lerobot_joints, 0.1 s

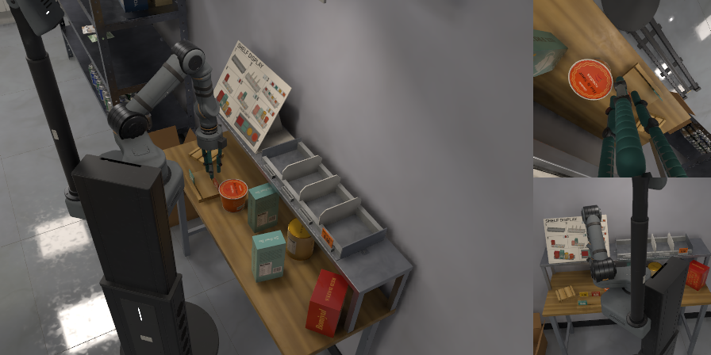R joints -41 78 50 123 -32 10 128, 403 -97 175, -6 -5 -100, -65 76 0, 36. Torso joints 940. Base. Camera -974 -605 1512, 72 15 -68, 24 -97 4
{"j1.pos": -40.9, "j2.pos": 78.3, "j3.pos": 49.7, "j4.pos": 123.4, "j5.pos": -31.5, "j6.pos": 10.4, "j7.pos": 128.1, "grip.pos": 28, "t1.pos": 939.9, "forward.pos": 0.0, "left.pos": 0.0, "turn_left.pos": 0.0}

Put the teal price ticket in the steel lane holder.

{"j1.pos": -42.8, "j2.pos": 73.3, "j3.pos": 54.1, "j4.pos": 122.0, "j5.pos": -24.3, "j6.pos": 5.6, "j7.pos": 130.3, "grip.pos": 28, "t1.pos": 939.8, "forward.pos": 0.0, "left.pos": 0.1, "turn_left.pos": 0.0}
